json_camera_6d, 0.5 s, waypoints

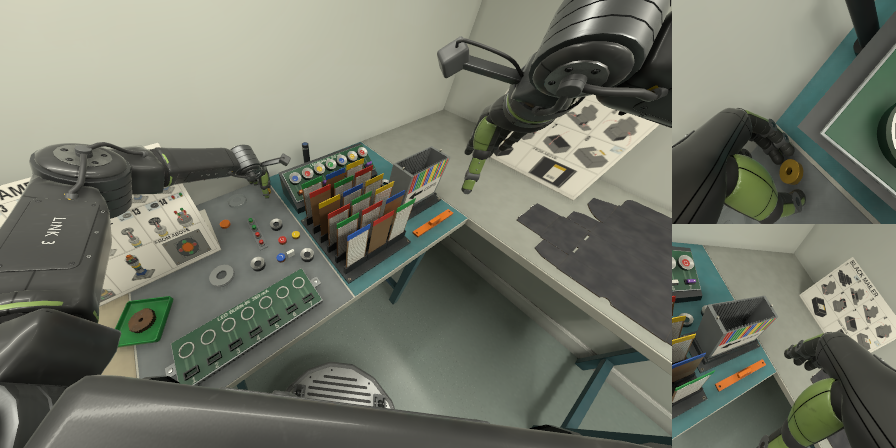R 238 -102 395, 0 64 77, 42 -70 58, 96, tips 15 -12 123, 21 106 124, 4 106 125, -13 107 122, -28 104 102. L -245 -121 787, 0 62 78, 24 76 -60, 36, tips 14 -20 125, 24 -71 125, 6 -70 126, -10 -40 66, -22 -39 60. Base. Head 6 50. Camera 546, 0 -64 -77
{"right": {"position": [0.238, -0.102, 0.395], "rotation": [-0.906, -0.327, 0.270, 0.424, -0.697, 0.578], "gripper": 0.096, "thumb": [0.015, -0.012, 0.123], "index": [0.021, 0.106, 0.124], "middle": [0.004, 0.106, 0.125], "ring": [-0.013, 0.107, 0.122], "little": [-0.028, 0.104, 0.102]}, "left": {"position": [-0.245, -0.121, 0.787], "rotation": [0.970, -0.190, 0.153, 0.244, 0.761, -0.601], "gripper": 0.036, "thumb": [0.014, -0.020, 0.125], "index": [0.024, -0.071, 0.125], "middle": [0.006, -0.070, 0.126], "ring": [-0.010, -0.040, 0.066], "little": [-0.022, -0.039, 0.060]}, "base": [0.000, 0.000, 0.000], "head": [0.101, 0.880]}

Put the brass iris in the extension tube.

{"right": {"position": [0.238, -0.102, 0.396], "rotation": [-0.906, -0.326, 0.271, 0.424, -0.697, 0.578], "gripper": 0.096, "thumb": [0.015, -0.012, 0.123], "index": [0.021, 0.106, 0.124], "middle": [0.004, 0.106, 0.125], "ring": [-0.013, 0.107, 0.122], "little": [-0.028, 0.104, 0.102]}, "left": {"position": [-0.245, -0.121, 0.788], "rotation": [0.970, -0.190, 0.154, 0.245, 0.763, -0.598], "gripper": 0.017, "thumb": [0.015, -0.030, 0.124], "index": [0.024, -0.062, 0.125], "middle": [0.006, -0.059, 0.125], "ring": [-0.010, -0.040, 0.066], "little": [-0.021, -0.039, 0.060]}, "base": [0.000, 0.000, 0.000], "head": [0.100, 0.880]}
